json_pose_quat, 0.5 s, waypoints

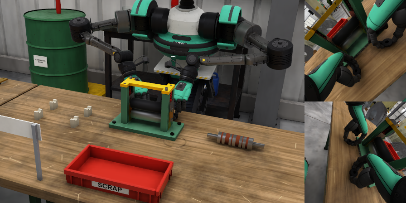R 425 -71 16, 0 0 -100, 55 83 0, 23, tips 15 28 124, 24 66 125, 6 66 125, -9 40 59, -21 40 53. L 427 75 17, -1 0 -100, -98 21 1, 22, tips 16 -28 124, 24 -66 125, 6 -66 125, -10 -40 59, -21 -40 53. Base. Camera 1677 408 637, -87 -30 -40, -34 94 3
{"right": {"position": [0.425, -0.071, 0.016], "rotation": [0.002, -0.288, -0.958, 0.001], "gripper": 0.023, "thumb": [0.015, 0.028, 0.124], "index": [0.024, 0.066, 0.125], "middle": [0.006, 0.066, 0.125], "ring": [-0.009, 0.040, 0.059], "little": [-0.021, 0.040, 0.053]}, "left": {"position": [0.427, 0.075, 0.017], "rotation": [0.005, 0.630, -0.777, -0.003], "gripper": 0.022, "thumb": [0.016, -0.028, 0.124], "index": [0.024, -0.066, 0.125], "middle": [0.006, -0.066, 0.125], "ring": [-0.010, -0.040, 0.059], "little": [-0.021, -0.040, 0.053]}, "base": [0.000, 0.000, 0.000]}

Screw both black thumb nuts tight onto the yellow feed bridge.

{"right": {"position": [0.425, -0.071, 0.116], "rotation": [0.002, -0.288, -0.957, -0.004], "gripper": 0.008, "thumb": [0.016, 0.044, 0.119], "index": [0.023, 0.056, 0.122], "middle": [0.006, 0.058, 0.122], "ring": [-0.010, 0.042, 0.057], "little": [-0.021, 0.042, 0.051]}, "left": {"position": [0.427, 0.075, 0.117], "rotation": [0.008, 0.630, -0.776, 0.005], "gripper": 0.008, "thumb": [0.016, -0.044, 0.119], "index": [0.022, -0.058, 0.123], "middle": [0.006, -0.058, 0.122], "ring": [-0.010, -0.042, 0.056], "little": [-0.021, -0.042, 0.051]}}
